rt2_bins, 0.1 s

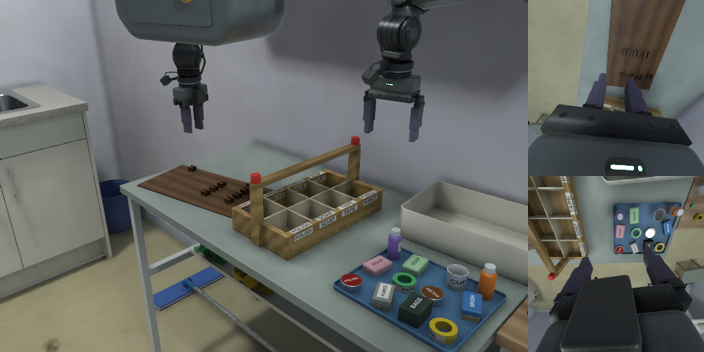R 260 -294 338, 0 0 -100, 0 -100 0, 94. L 234 311 248, 0 0 -100, 100 -2 0, 34. Base. Camera -678 -690 666, 71 58 -40, 62 -78 -3

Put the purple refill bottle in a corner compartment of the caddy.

0 128 128 128 128 128 128 0 128 128 128 128 128 128 162 132 138 137
